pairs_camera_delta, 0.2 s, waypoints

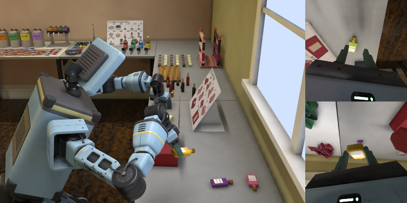R 106 208 1393, 45 77 44, -33 -32 89, 47. L 55 43 2030, 14 76 63, -90 -16 40, 44. Base. Camera 1010, -2 -91 -42

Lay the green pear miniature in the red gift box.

R: position x=+0 y=+15 z=+7 rotation rx=+0.1 ry=+0.1 rz=-0.2 grip=-10 | L: position x=+0 y=+14 z=+6 | base forward=+0 left=+0 turn_left=+0.0
